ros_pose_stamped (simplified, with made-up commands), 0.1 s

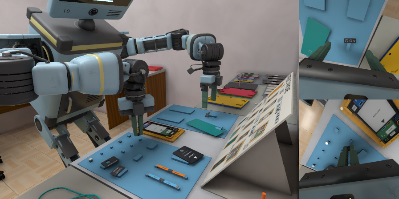R 469 -106 796, -1 0 -100, 62 78 0, 7. L 598 230 821, 0 0 -100, 0 100 0, 100. Base. Camera 855 -558 1098, -56 77 -31, 82 58 -5
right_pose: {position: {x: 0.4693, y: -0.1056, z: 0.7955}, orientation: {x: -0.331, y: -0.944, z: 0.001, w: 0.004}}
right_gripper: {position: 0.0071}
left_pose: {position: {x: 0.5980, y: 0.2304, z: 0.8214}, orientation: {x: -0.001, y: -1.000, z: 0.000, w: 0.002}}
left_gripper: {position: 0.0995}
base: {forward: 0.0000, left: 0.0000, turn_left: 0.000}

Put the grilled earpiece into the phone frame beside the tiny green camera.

right_pose: {position: {x: 0.4930, y: -0.0730, z: 0.7955}, orientation: {x: -0.455, y: -0.890, z: 0.001, w: -0.001}}
right_gripper: {position: 0.0045}
left_pose: {position: {x: 0.5979, y: 0.2304, z: 0.8213}, orientation: {x: -0.001, y: -1.000, z: 0.001, w: 0.001}}
base: {forward: 0.0000, left: -0.0001, turn_left: 0.000}
